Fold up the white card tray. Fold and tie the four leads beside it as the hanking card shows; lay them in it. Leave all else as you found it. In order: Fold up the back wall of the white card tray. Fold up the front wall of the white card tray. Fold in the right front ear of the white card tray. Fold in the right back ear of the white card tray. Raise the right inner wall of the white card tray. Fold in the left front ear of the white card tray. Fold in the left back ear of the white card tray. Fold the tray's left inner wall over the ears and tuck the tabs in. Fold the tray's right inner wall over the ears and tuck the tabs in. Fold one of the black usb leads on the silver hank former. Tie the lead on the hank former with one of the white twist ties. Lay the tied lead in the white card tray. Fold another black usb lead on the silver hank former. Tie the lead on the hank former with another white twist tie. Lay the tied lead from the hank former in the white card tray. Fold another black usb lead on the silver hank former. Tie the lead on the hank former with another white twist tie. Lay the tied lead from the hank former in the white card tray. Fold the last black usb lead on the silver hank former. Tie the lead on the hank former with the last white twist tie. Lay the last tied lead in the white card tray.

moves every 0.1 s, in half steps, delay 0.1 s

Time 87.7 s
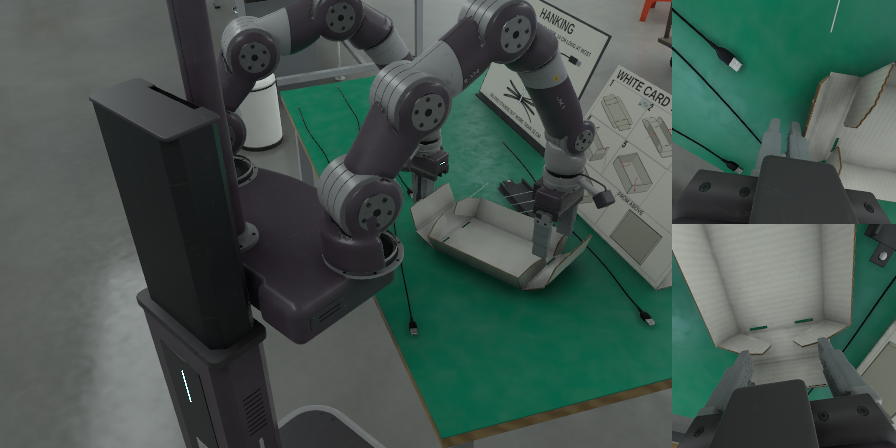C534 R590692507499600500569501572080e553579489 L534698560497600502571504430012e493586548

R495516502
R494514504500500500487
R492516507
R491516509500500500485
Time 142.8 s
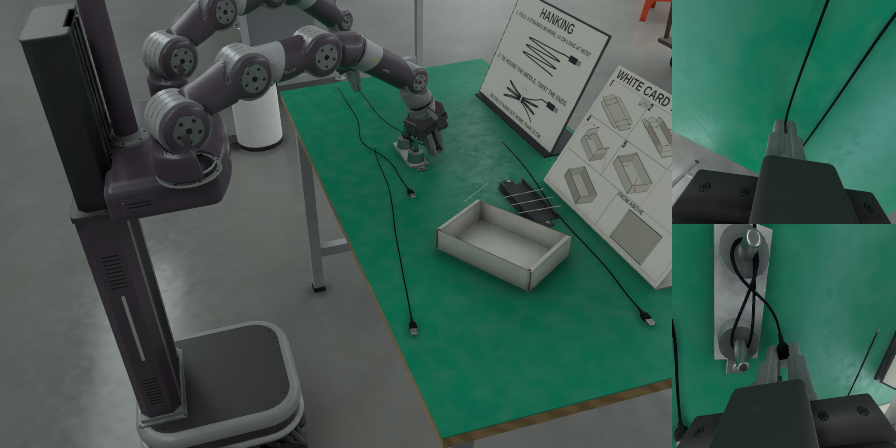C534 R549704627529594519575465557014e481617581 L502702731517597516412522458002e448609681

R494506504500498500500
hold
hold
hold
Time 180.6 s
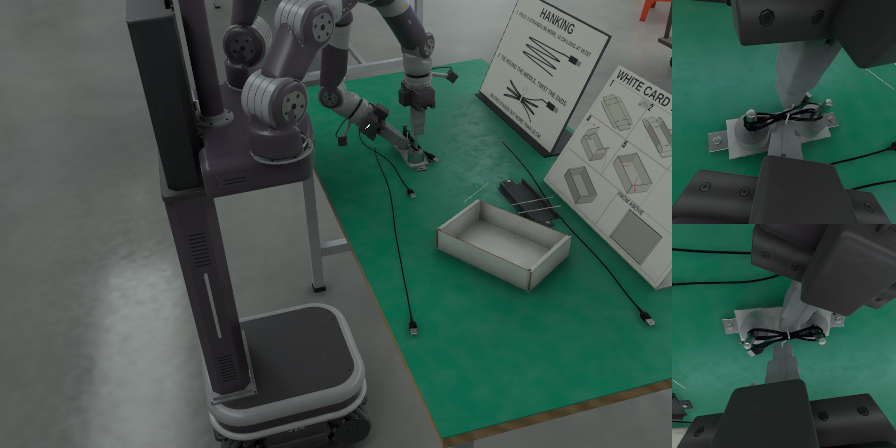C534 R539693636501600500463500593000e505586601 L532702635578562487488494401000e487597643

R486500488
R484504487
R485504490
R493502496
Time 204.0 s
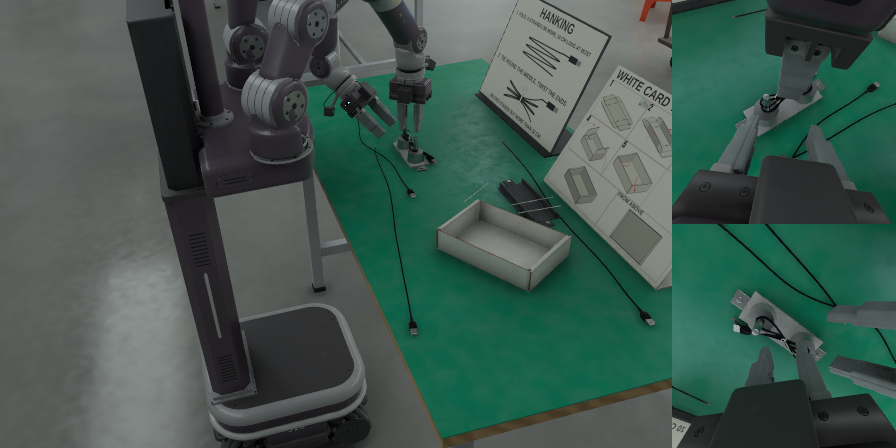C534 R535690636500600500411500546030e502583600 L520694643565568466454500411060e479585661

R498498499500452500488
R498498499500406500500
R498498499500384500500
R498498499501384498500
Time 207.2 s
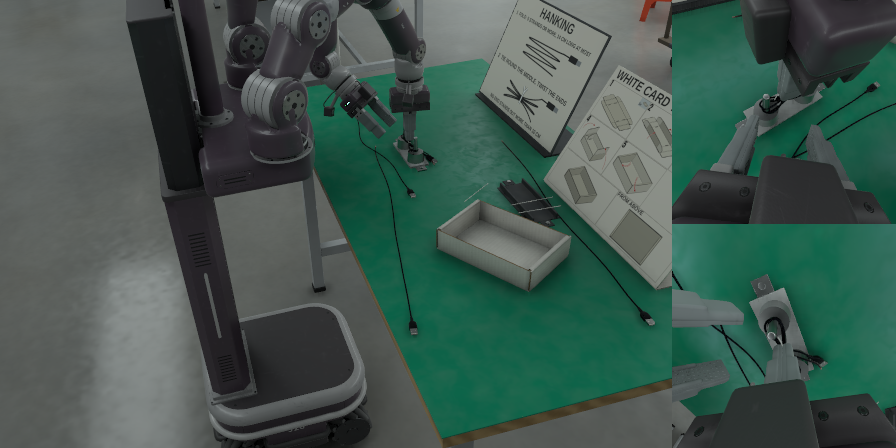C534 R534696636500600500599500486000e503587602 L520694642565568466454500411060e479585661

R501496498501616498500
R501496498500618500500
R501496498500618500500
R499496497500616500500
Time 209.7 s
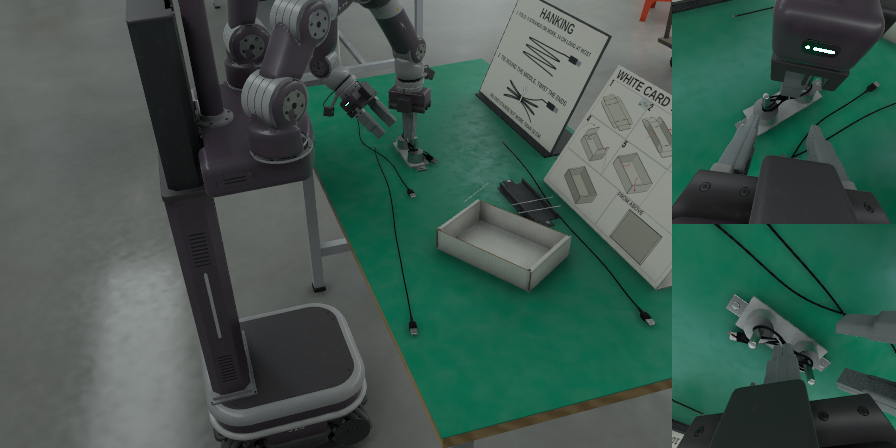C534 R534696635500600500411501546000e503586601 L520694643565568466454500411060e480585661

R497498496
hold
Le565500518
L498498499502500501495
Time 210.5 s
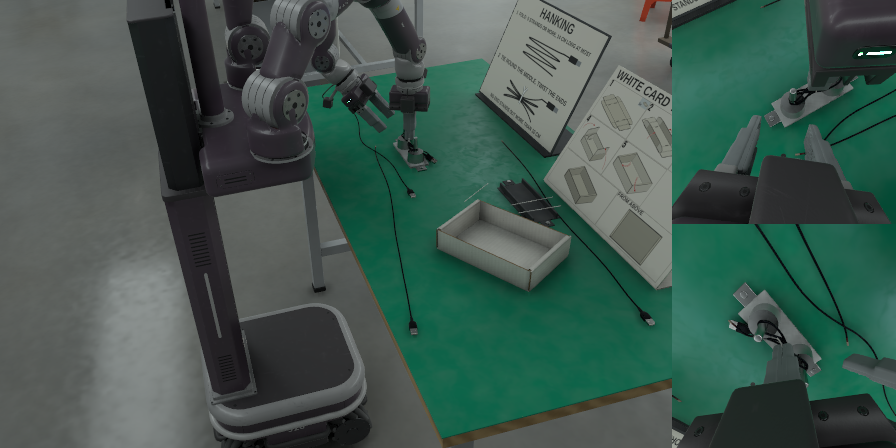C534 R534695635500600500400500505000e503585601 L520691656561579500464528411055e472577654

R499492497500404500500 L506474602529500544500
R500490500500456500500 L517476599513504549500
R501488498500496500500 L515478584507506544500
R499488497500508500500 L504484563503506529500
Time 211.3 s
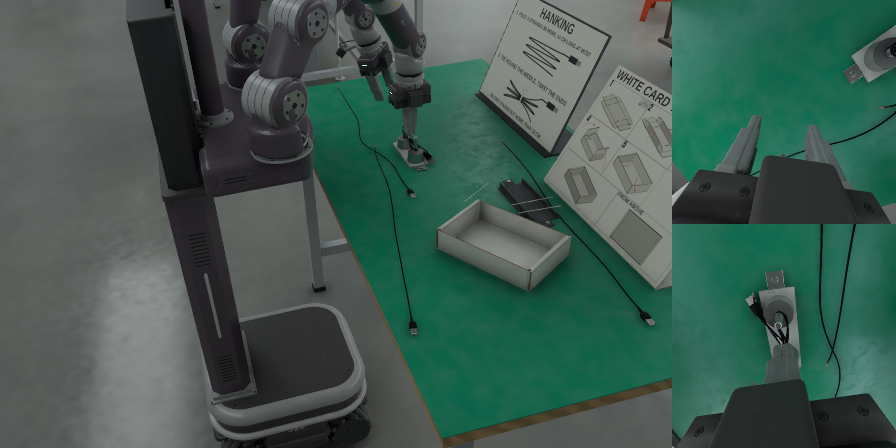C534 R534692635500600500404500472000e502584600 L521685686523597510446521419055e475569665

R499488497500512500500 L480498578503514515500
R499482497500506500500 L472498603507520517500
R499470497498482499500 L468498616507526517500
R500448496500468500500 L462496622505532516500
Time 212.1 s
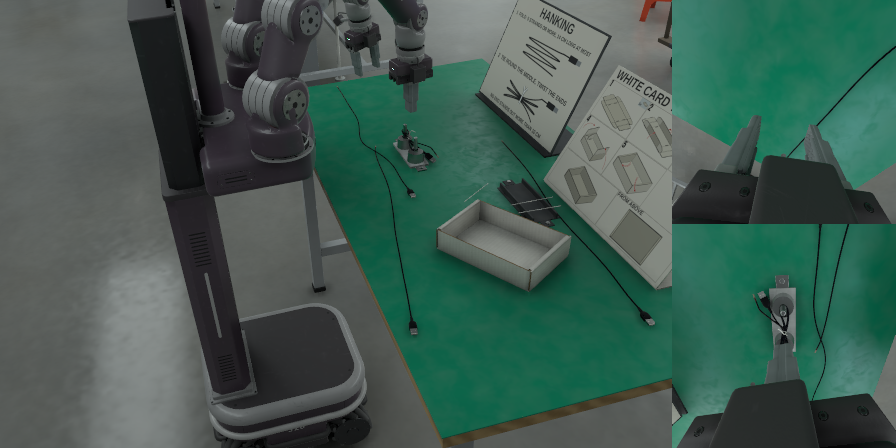C534 R535670629501600501408501461000e496571591 L506685735508599507412510453055e472577690

R520476434500498500500 L449500652506550510500
R527490431 L454500634507544508500
R529496425499496497500 L471500575504526505500
R532494420499492497500 L489496521
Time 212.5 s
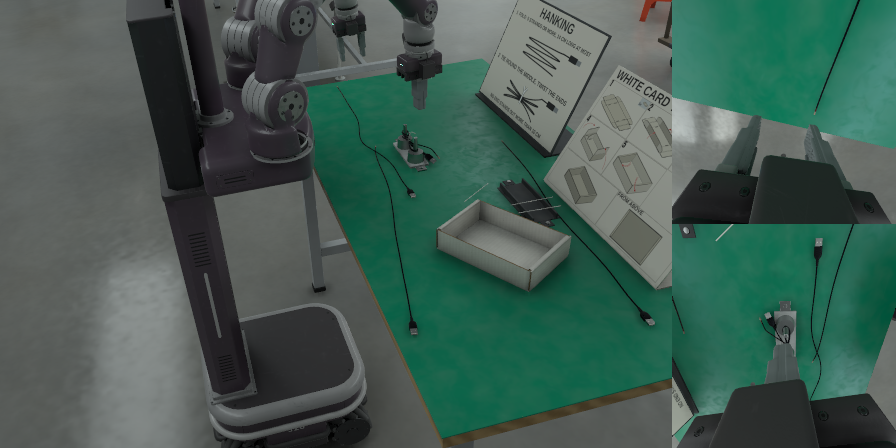C534 R541668617501600501409502459000e496568583 L499686757505600507403507476055e468586703

R537496415500490496500
R543498412500490496500 L499496497
R547498412501488494500
R552496407500486491500
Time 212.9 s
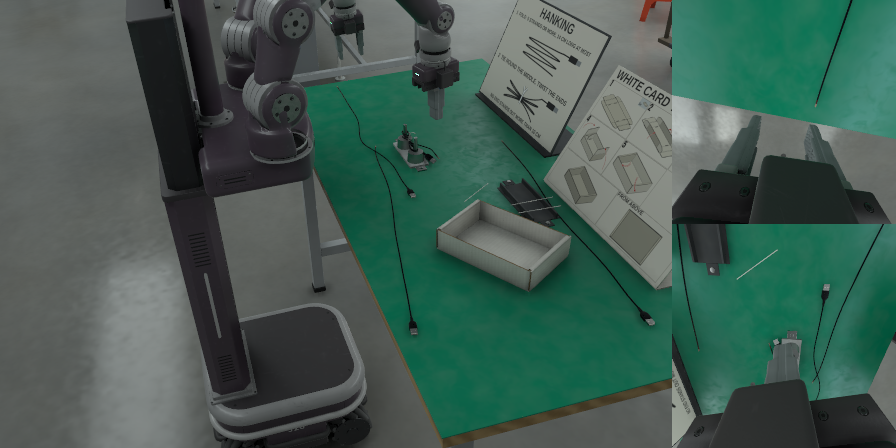C534 R551667598505600503413506451000e499566575 L499685757505600508403507477055e468586703

R555496402498486490500
R560498396498484490500 L499496497502500501500
R566500392497482489500
R573500389495480488500
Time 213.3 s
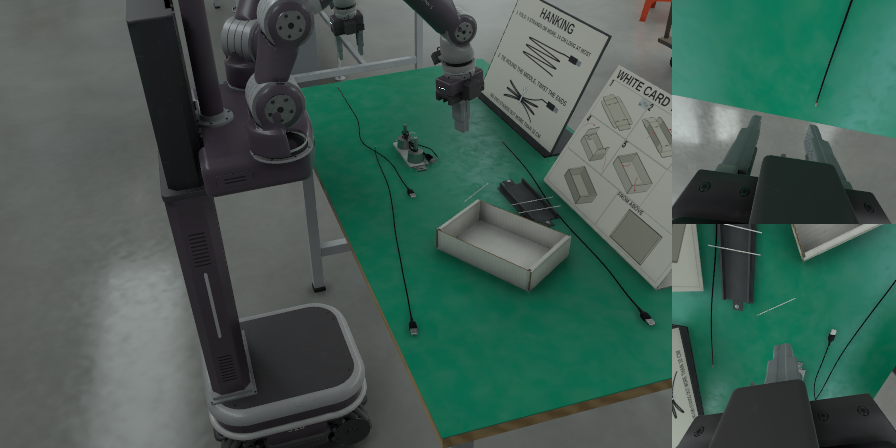C534 R563667580511599503419511442000e503567565 L499685757505600509403507477055e469586703

R577498384491480486500
R581498377489478486500
R585500373489476486500
R591500367488474485500
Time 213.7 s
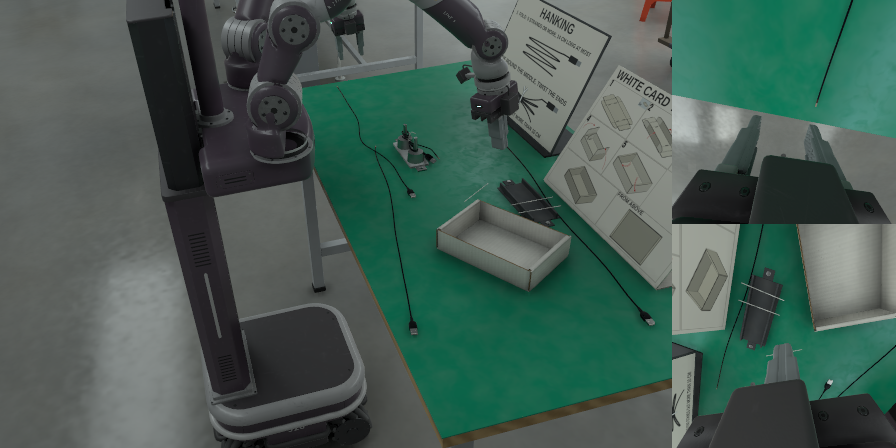C534 R580666556519598500431514429000e511572556 L499685757505600509403507477055e469586703

R595500362485474486500
R583500378484478487500
R545502429
R513500475496496495500
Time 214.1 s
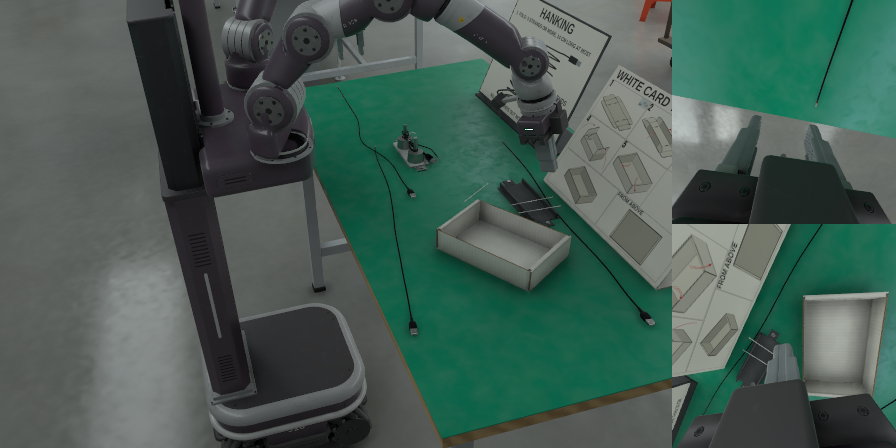C534 R596667533526596496443512419000e519580546 L499685757505600509403507477055e469586703

hold
hold
hold
hold
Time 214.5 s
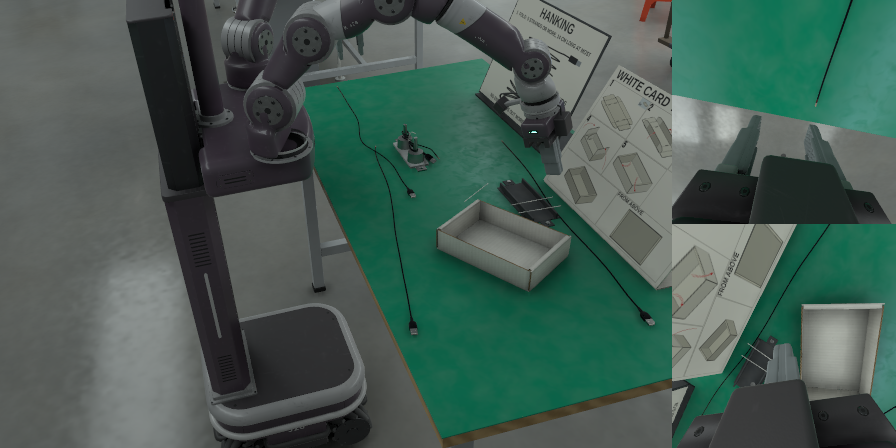C534 R596666533528596495444512418000e519580546 L499685757505600509403507477055e469586703

hold
B497500500
B487498500
B474496500
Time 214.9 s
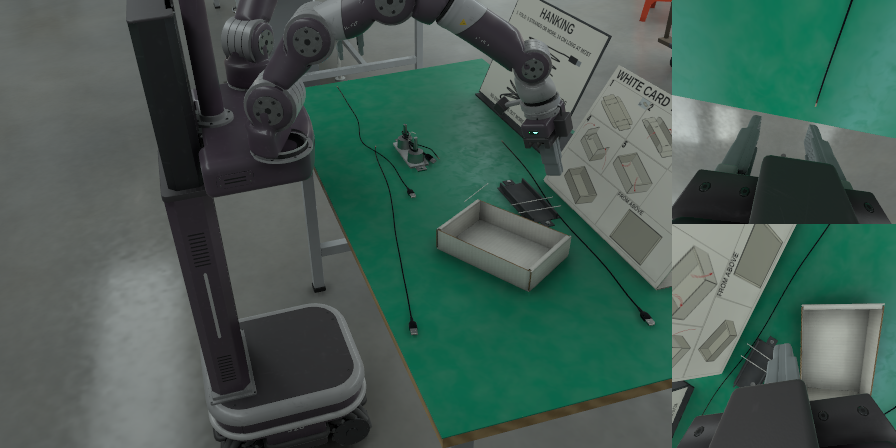C534 R595667533527596495444512418000e517580545 L498686757504600508403506477055e467586702

B467495499
B472496499
B485498500
hold
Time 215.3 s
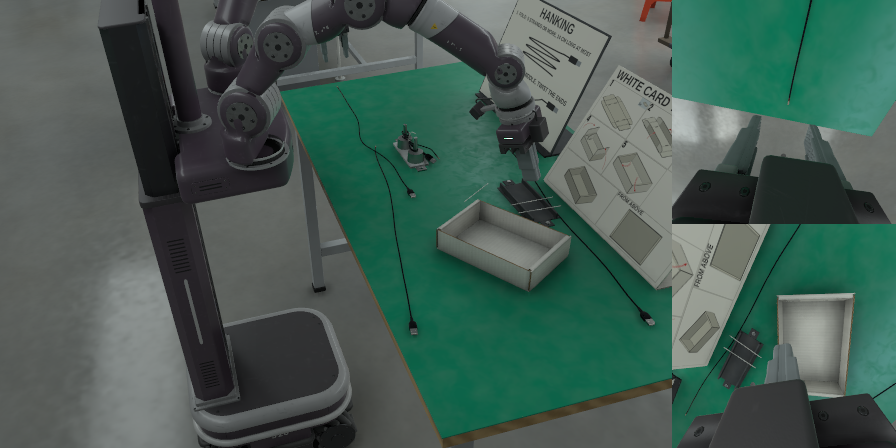C534 R582665527528596496444513418000e507580541 L485684751506599509403508477055e457586698

hold
hold
hold
hold
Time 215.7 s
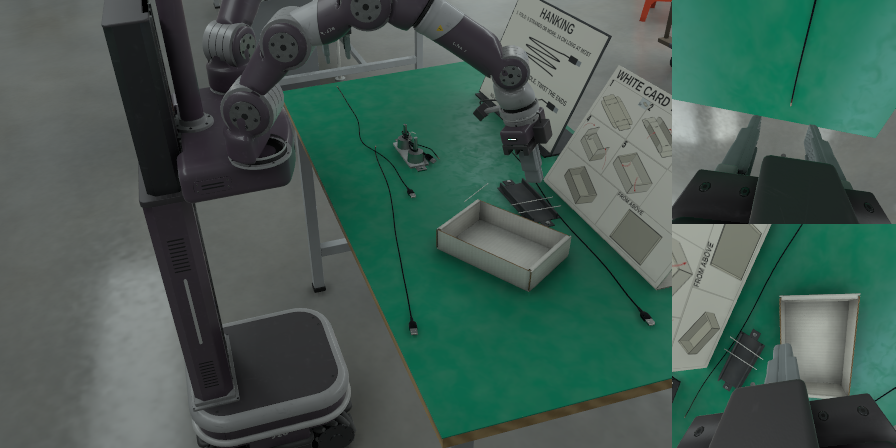C534 R585667528527596495444512418000e508580541 L488685752504600509403506477055e457586698

hold
hold
hold
hold
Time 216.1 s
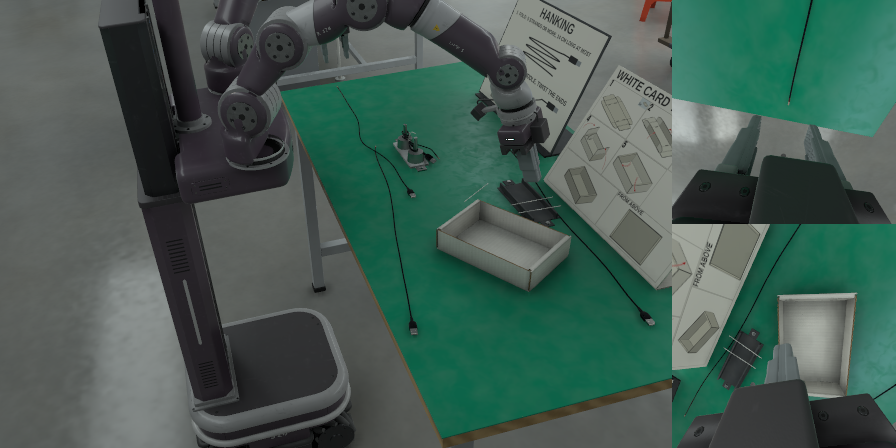C534 R584667528527596495444512418000e508580541 L487685752505600509403507477055e457586698

hold
R469498552507508508510
R442502605511516517519
R428504632511518522500
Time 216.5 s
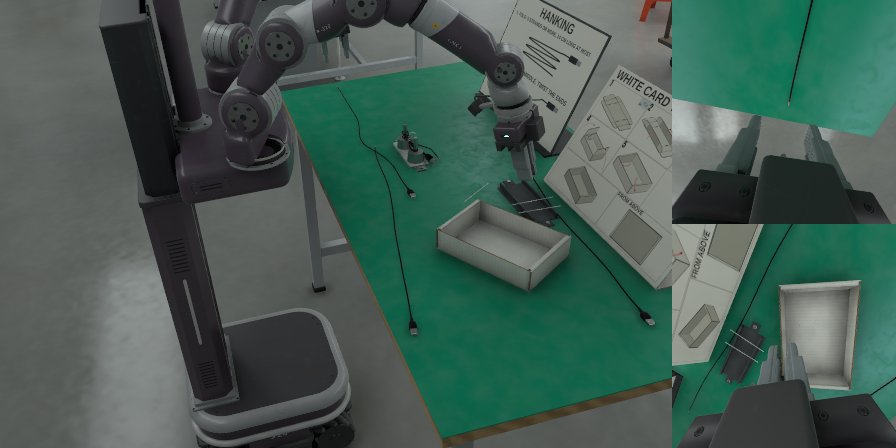C534 R579667538522597498439512422019e506577546 L487685752505600509403507477055e457586698

R428506632510520521507
R431510631508522520500
R433512630506522519505
R433514630504522518500
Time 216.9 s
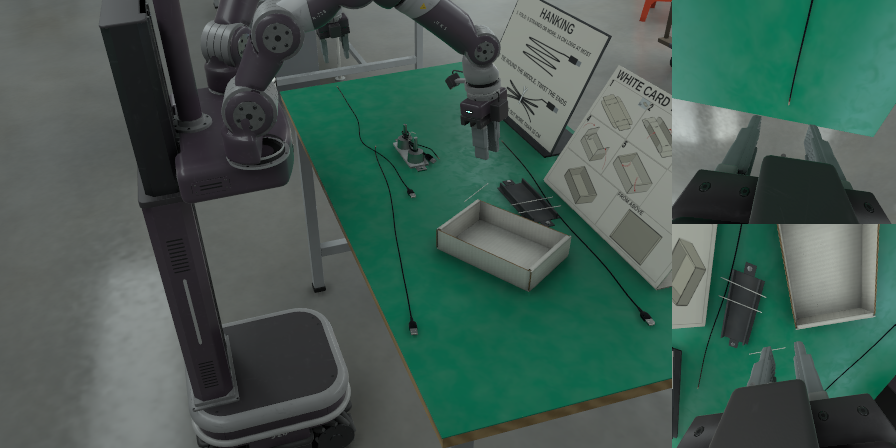C534 R565669566509600500426506433031e502574558 L487685752505600509403507477055e457586698

R436516629503524515503
R438518630503524511500
R439520628501524507500
R441524629500524504500
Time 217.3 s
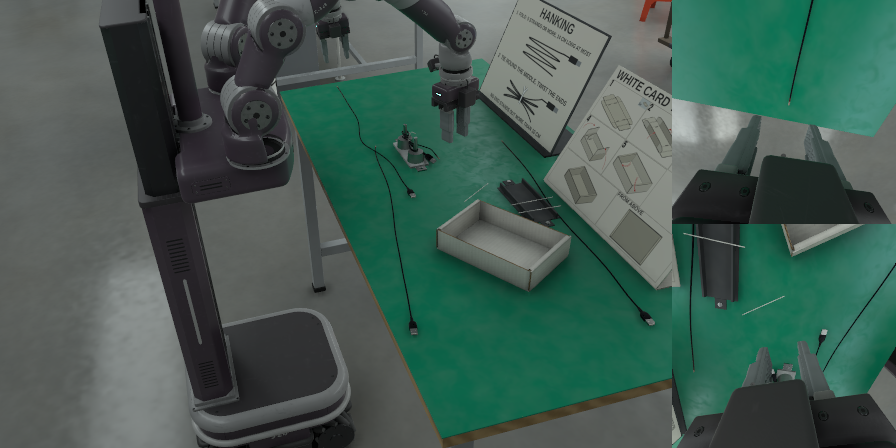C534 R551673596501600499414500448034e499575571 L487685752505600509403507477055e457586698

R443528628501526503500
R446534627504526502500
R448544628504526502500
R449552626502528501500
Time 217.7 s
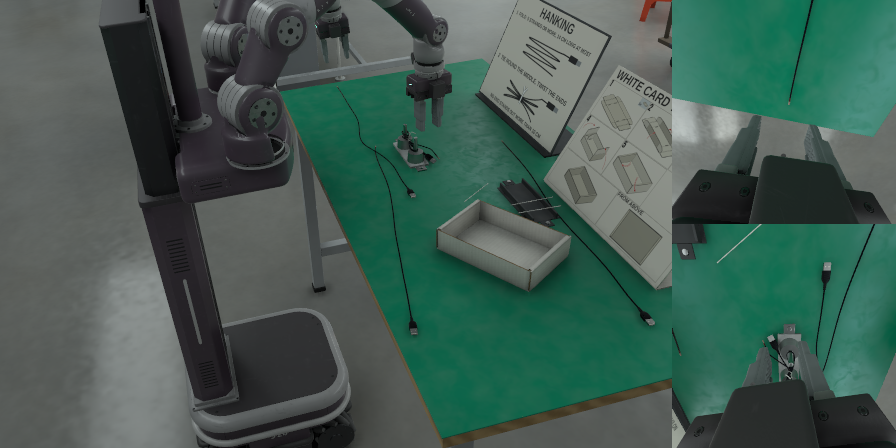C534 R541680619500600499407500463034e497581586 L487685752505600509403507477055e457586698

R452552619502526501500
R470532577503516499500
R487512529
R497500501503502499500
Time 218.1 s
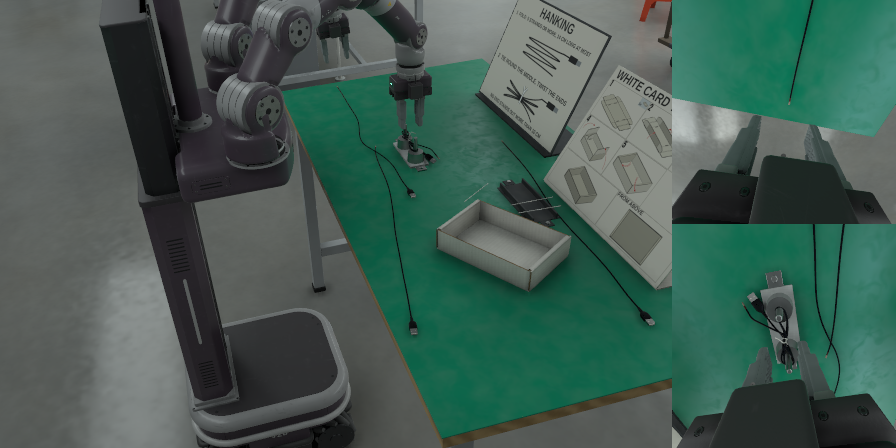C534 R534687636500600499403500474034e495588597 L487685752505600509403507477055e457586698

hold
hold
R498524499
R498550499
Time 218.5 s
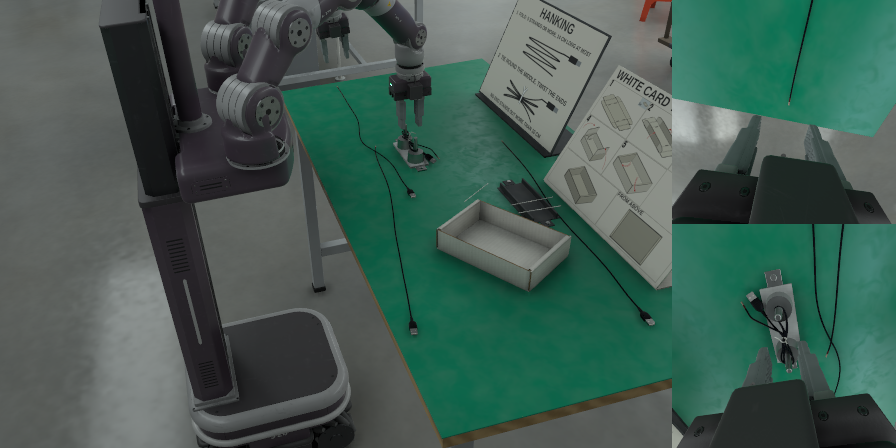C534 R534689636500600500403500475034e496589597 L487685752505600509403507477055e457586698

R499562497
R499556497
R497536496
hold
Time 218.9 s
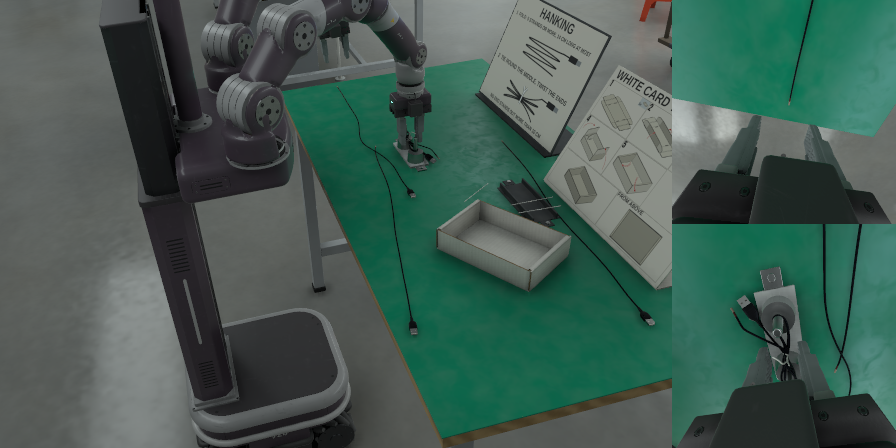C534 R534701636500600500403500475034e498596599 L487685752505600509403507477055e457586698

R499498497
R499498497500500500483
hold
hold
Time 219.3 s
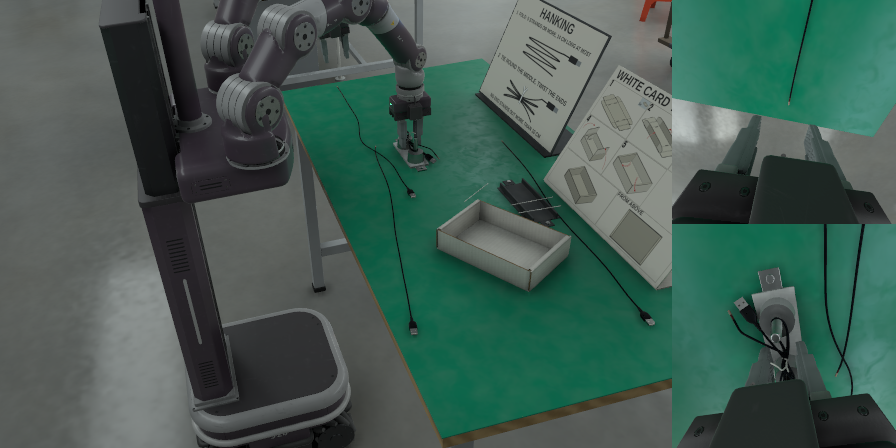C534 R534701636500600500403500475017e498596599 L487685752505600509403507477055e457586698

hold
R499498497500500500491
R499498497500500500491
hold
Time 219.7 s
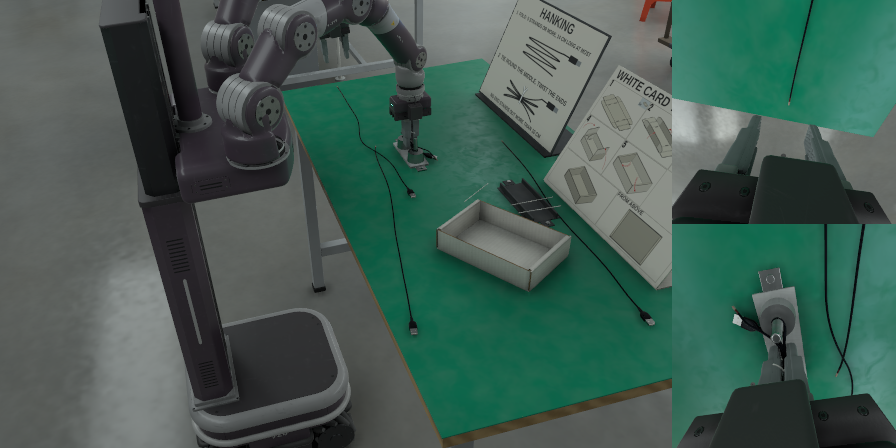C534 R534701636500600500403500475008e498596599 L487685752505600509403507477055e457586698

hold
hold
hold
hold
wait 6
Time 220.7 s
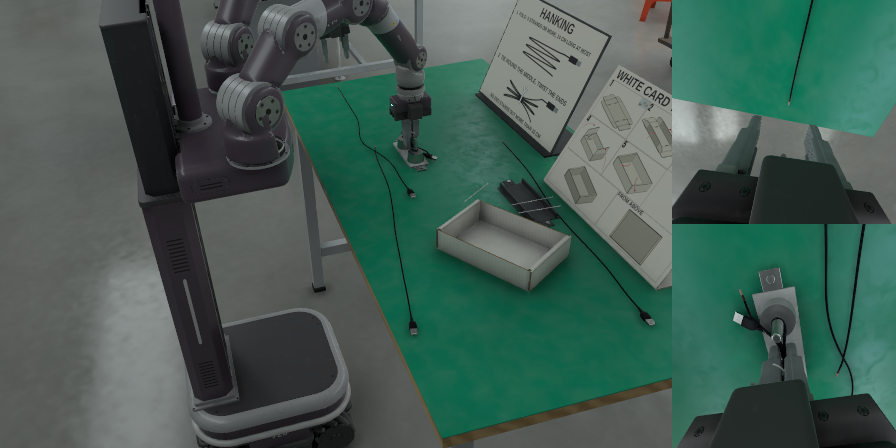C534 R534701636500600500403500475008e498596599 L487685752505600509403507477055e457586698

hold
hold
hold
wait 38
R498488499
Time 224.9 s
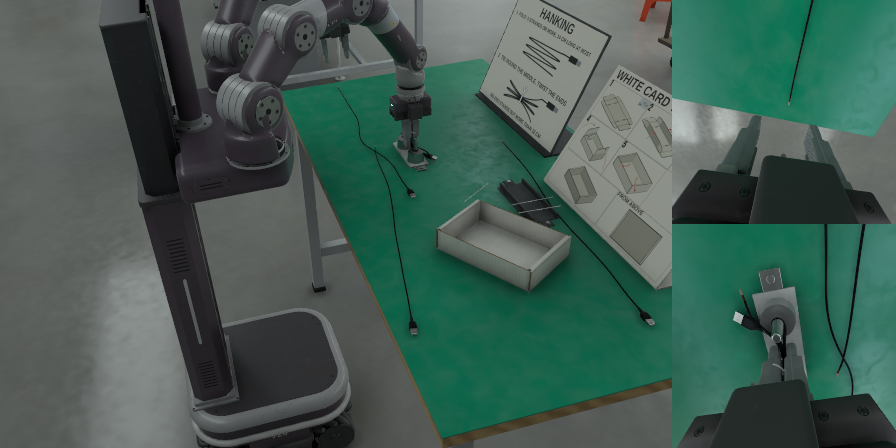C534 R534701636500600500403500475008e498596599 L487685752505600509403507477055e457586698

R498480499
R498476499
R498478499
R498478499
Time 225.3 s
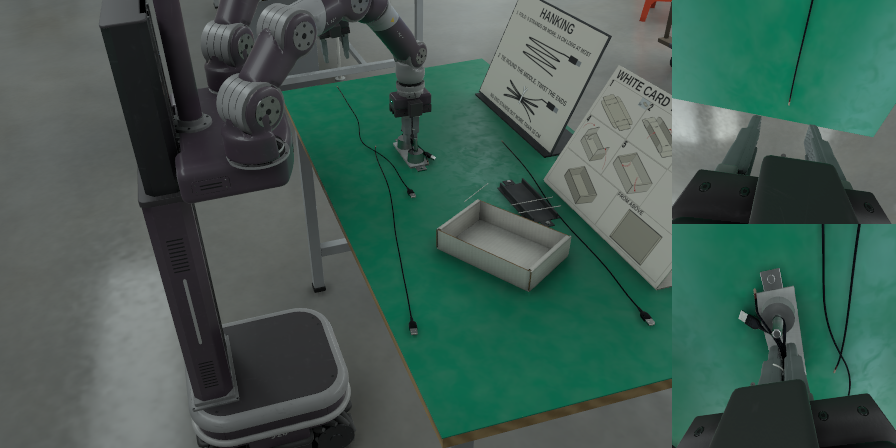C534 R534697635500600499403500475008e498594599 L487685752505600509403507477055e457586698

R499476502
R499472502503500499500
R498472504
R498472504
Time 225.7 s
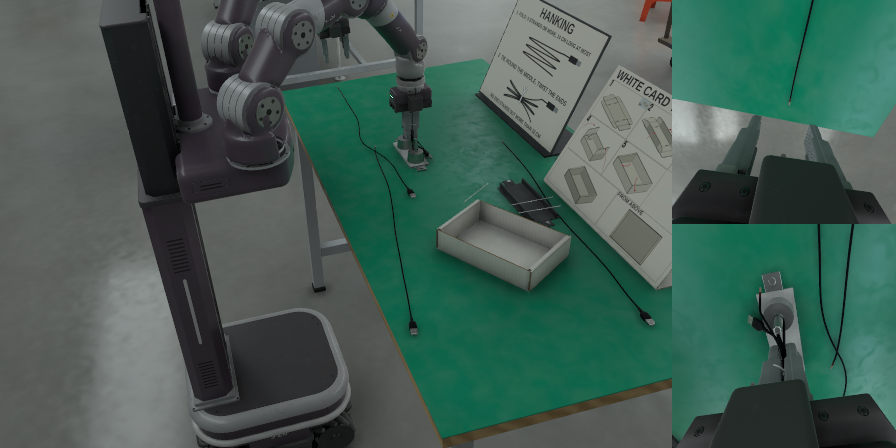C534 R534693635500600500403500475007e497591598 L487685752505600509403507477055e457586698

R498470504
R499466502
R498466499
R497470496500500500495
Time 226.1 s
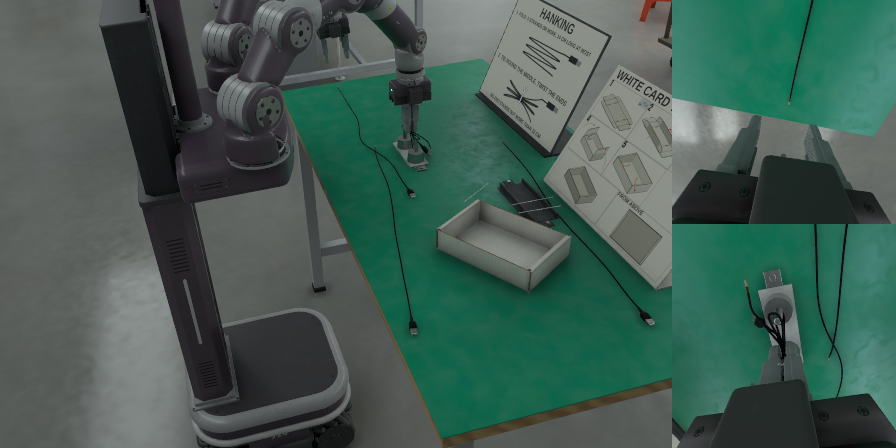C534 R534688636500600500403500475007e495588596 L487685752505600509403507477055e457586698

R500472496
R500482496
hold
R499498497
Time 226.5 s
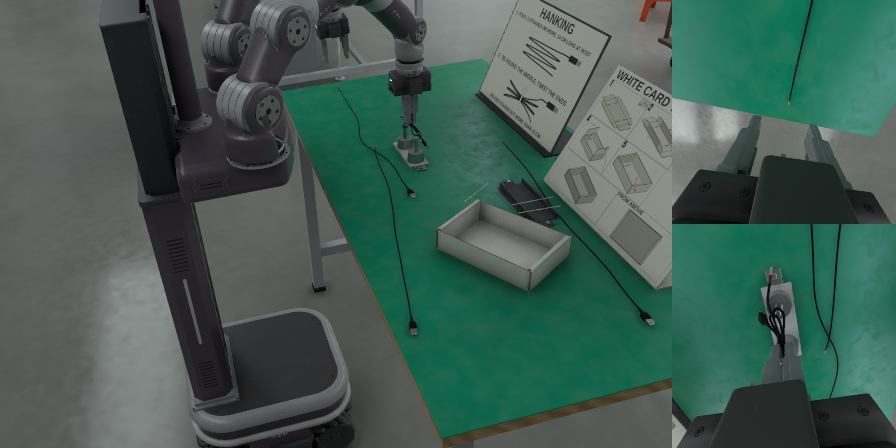C534 R534684636500600500403500475004e495586596 L487685752505600509403507477055e457586698

hold
hold
hold
hold
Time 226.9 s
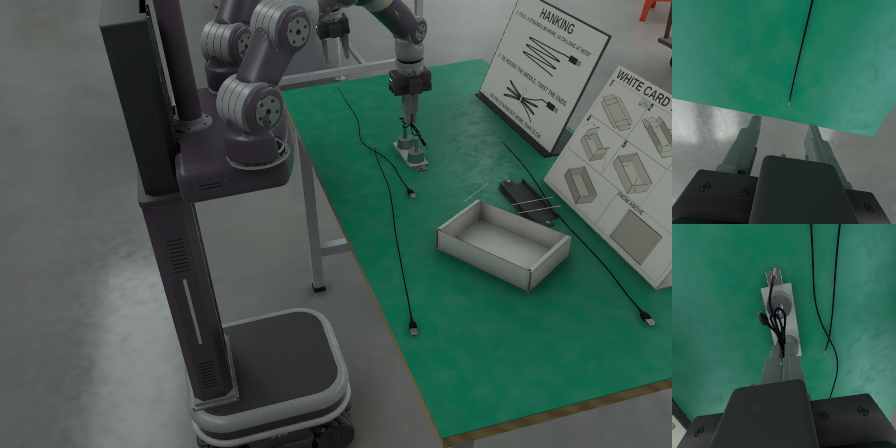C534 R534684636500600500403500475004e495586596 L487685752505600509403507477055e457586698

hold
R504454475
R513414448
R526416419499494497500
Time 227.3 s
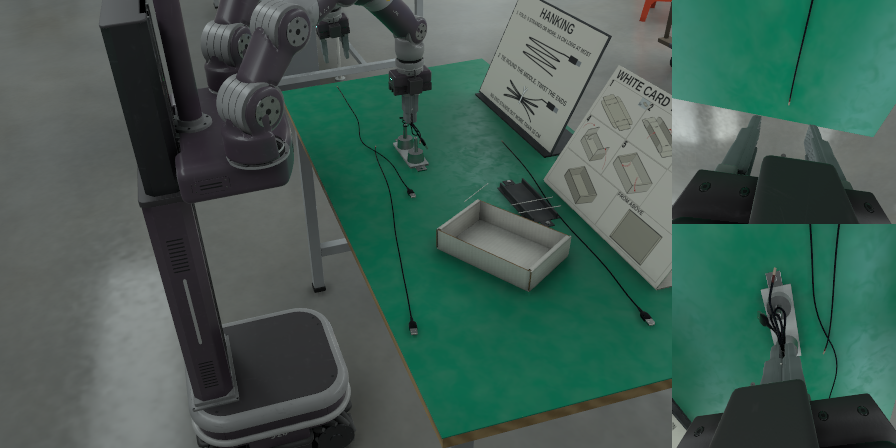C534 R536678633501600501403501475004e493580591 L487685752505600508403506477055e457586698

R537448398497488496500
R547476382494484495500
R553492374495482493500
R556498369494480490500
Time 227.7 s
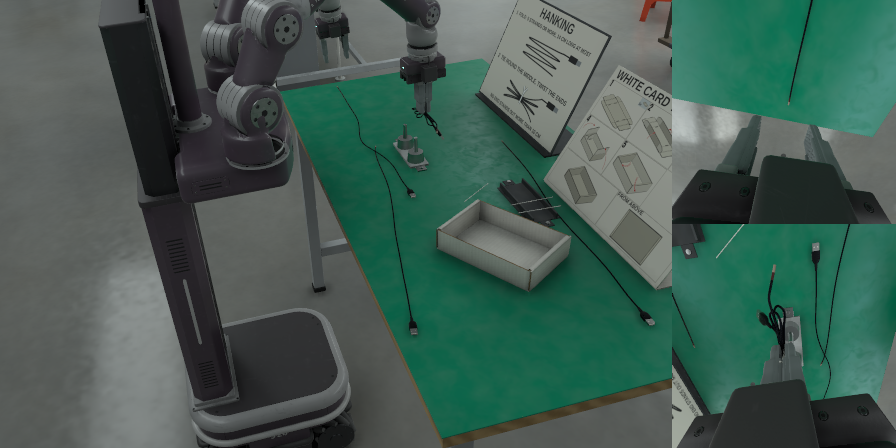C534 R544669612504600499406503466004e494573578 L487685752505600508403507477055e457586698

R554498368494480490500
R554498368494480490500
R556500369494480490500
R557500367494480490500
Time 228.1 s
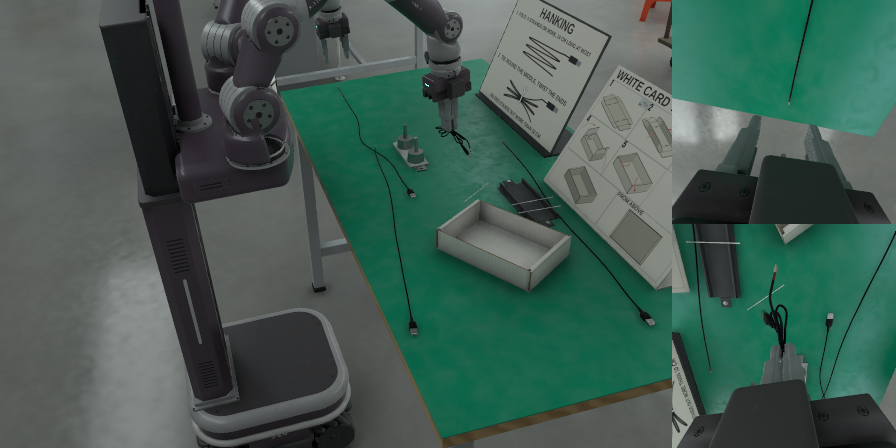C534 R556669586510599497412508453004e497572566 L487685752505600508403507477055e457586698

R557500367494480490500
R556498369496480491500
R556498369494480490500
R556500369494480490500
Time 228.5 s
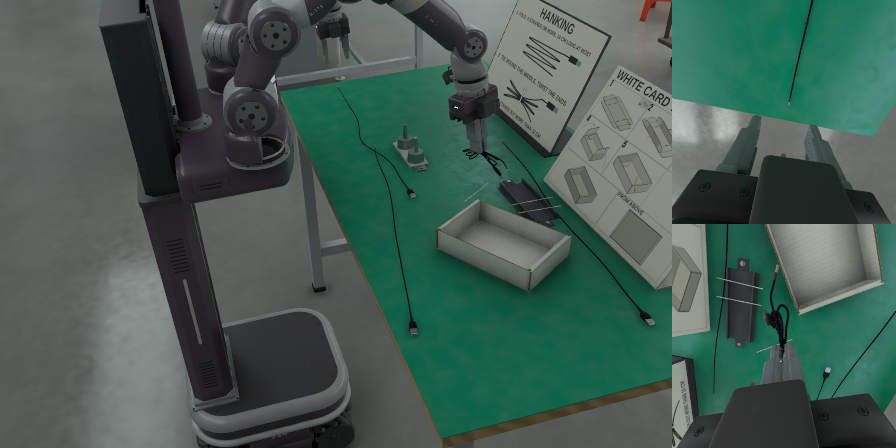C534 R568669559516599497420511441004e502574554 L487685752505600509403507477055e457586698

R555502371494482490500
R552510381496482491500
R547526396495484493500
R533556427497490501500
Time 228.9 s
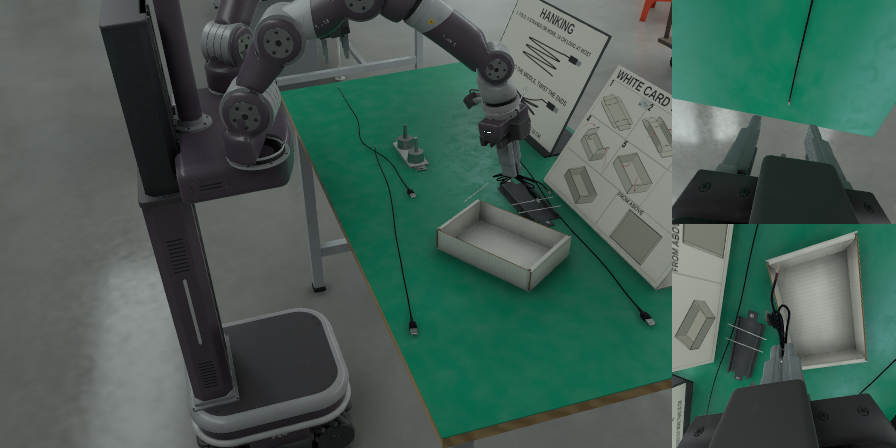C534 R580671534522597497429514430004e508581542 L487685752505600509403507477055e457586698

R518582460501496507500
R500592491501498512500
R486588511501500512500
R471576526503500513500
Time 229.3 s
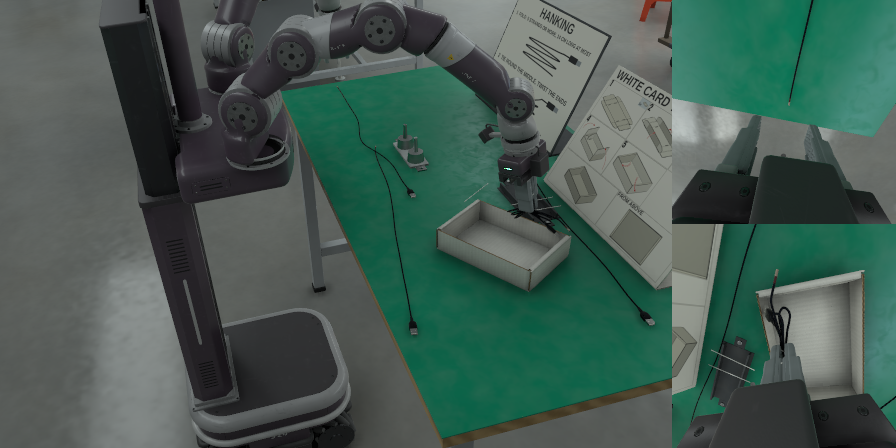C534 R583687528516599497431509428004e517594539 L487685752505600509403507477055e457586698

R466568532504500513500
R471560526503500513500
R481554515503500508516
R490532506
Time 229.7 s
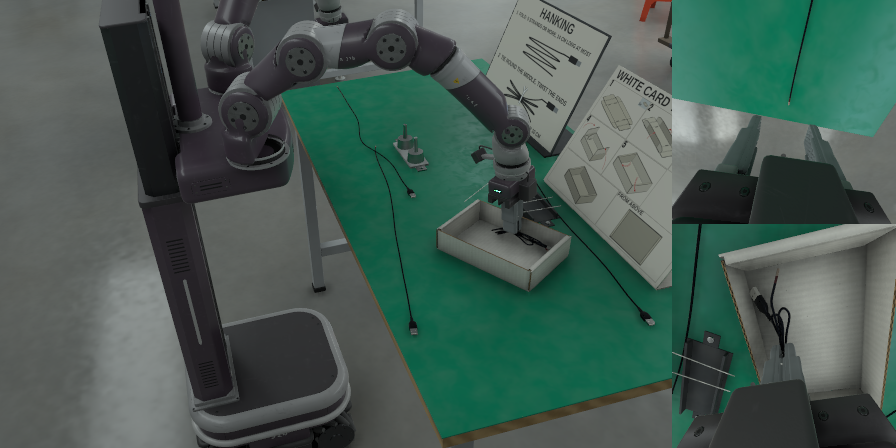C534 R577701533507600499430504429004e520601541 L487685752505600509403507477055e457586698

hold
R498498499500500500500
hold
hold
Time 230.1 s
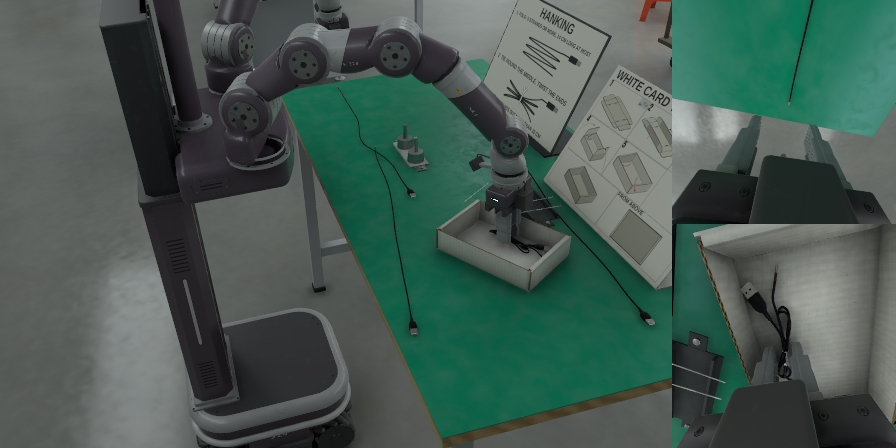C534 R576704534506600499430504429020e520602541 L487685752505600509403507477055e457586698

hold
hold
R498440499500500496500 L499496497
R497388501498498490503 L498494495
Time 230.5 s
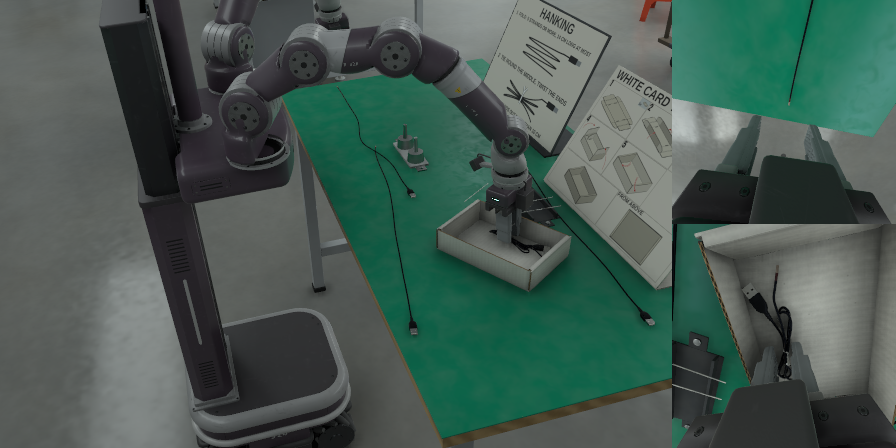C534 R576704534506600499430504429020e519599541 L487685752505600509403507477055e457586698

R488380510497486489500
R475410523498470495510
R465448538497446501500
R457480550497426505509
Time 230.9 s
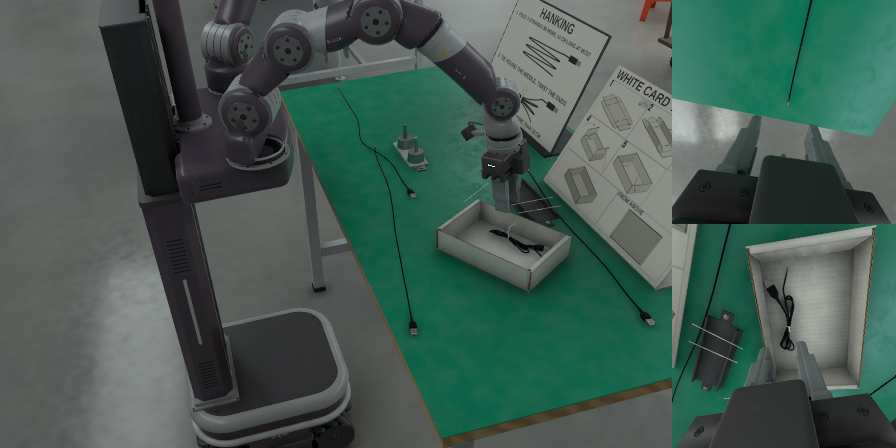C534 R573682537513599499442507419031e510583544 L487685751505600509403507477055e457585698

R451498556495416509500
R446502558495414509508
R445502559495414509500
R445502559497416510507
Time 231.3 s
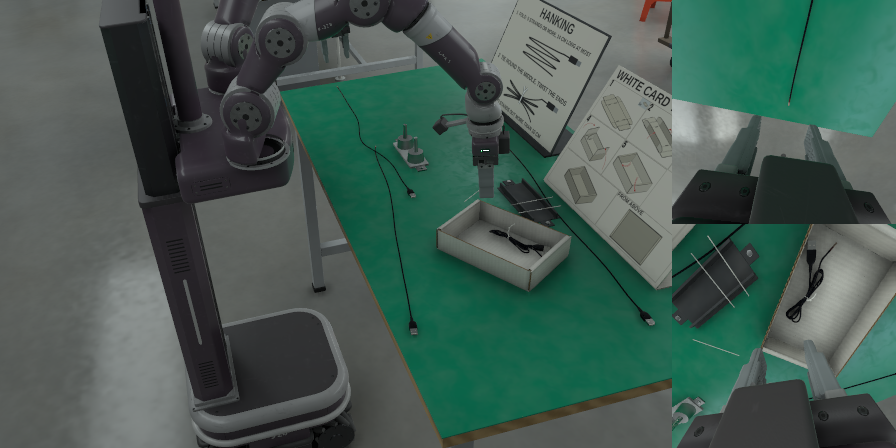C534 R562682550506600501505501400048e506579550 L487685751505600509403507477055e457585698

R446504558497416510500
R446504558496414507500
R446504558498414504500
R448502559499416502500
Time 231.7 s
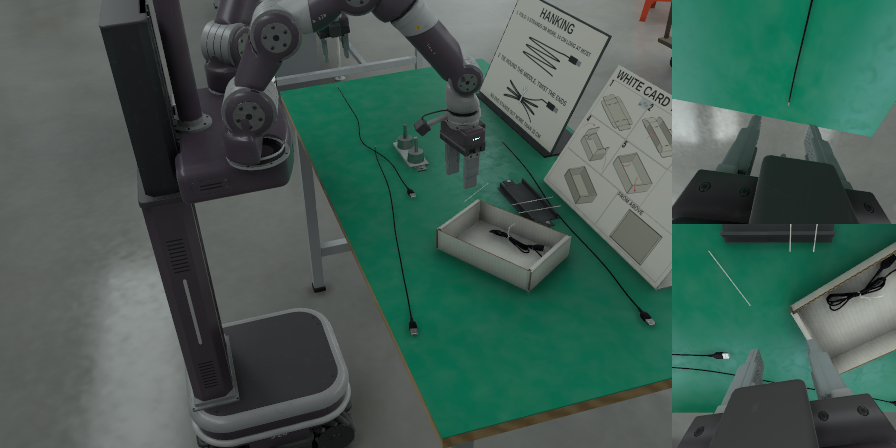C534 R552683561501600500556500417055e502576557 L487685751505600509403507477055e457585698

R446502558499416502500
R448504559502416501500
R448504559502416501500
R447504556502416501500
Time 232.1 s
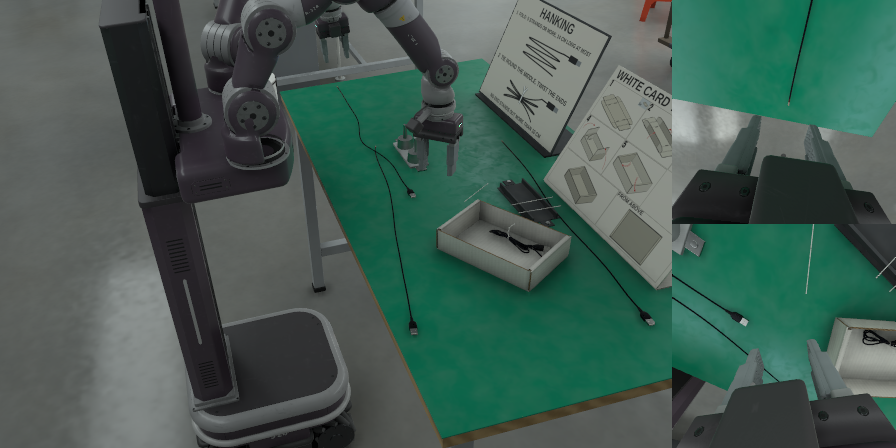C534 R541684574500600500593500464055e496573564 L487685752505600509403507477055e457585698

R447502556502414501500
R450502553502420501500
R469502534503450499500
R487500512502482501500
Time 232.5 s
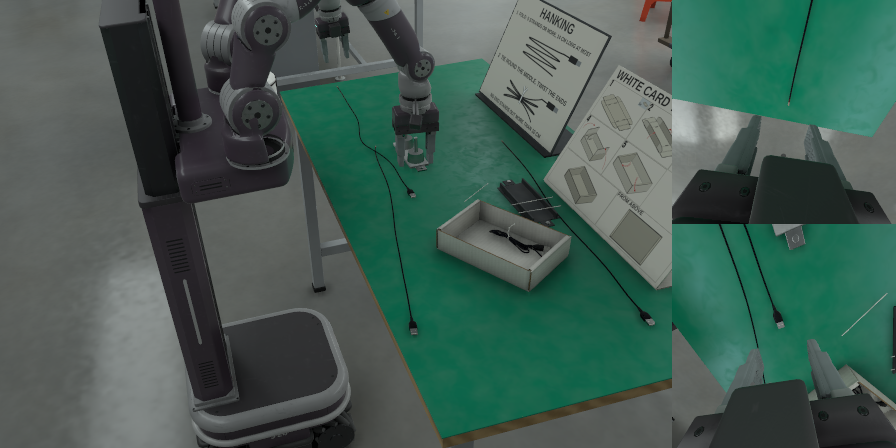C534 R531684585500600500598500522055e492572569 L487685752505600509403507477055e457585698

hold
R499498497500500500500
hold
hold
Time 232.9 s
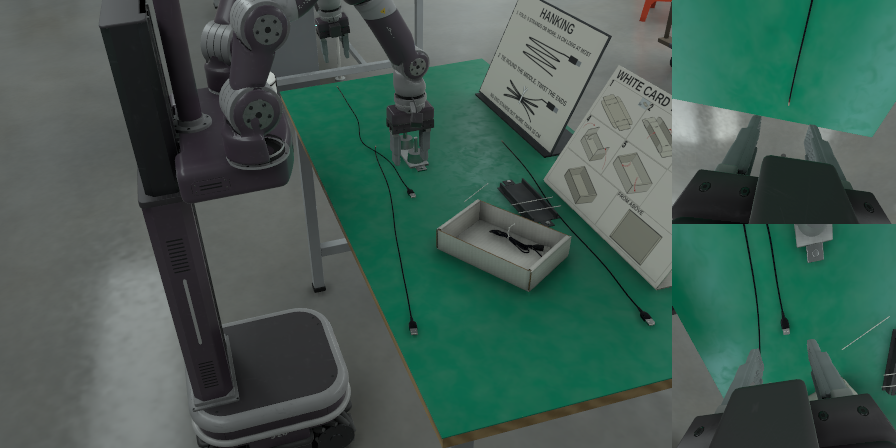C534 R530685586500600500597500525055e492572569 L487685752505600509403507477055e457585698

hold
hold
L499496497
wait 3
R500542500500498500478 L496538498495498502472
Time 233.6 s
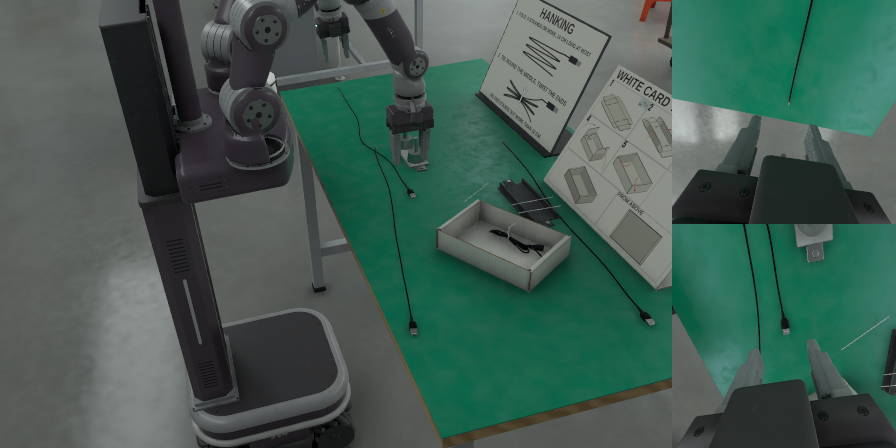C534 R530685586500600500597500525055e492572569 L487685752505600509403507477055e457585698

R504582502500494500471 L494578499491496504460
R504590502500494500500 L496592500491494504470
R502572501 L496578500494496504500
R499556497501498498500 L495558497
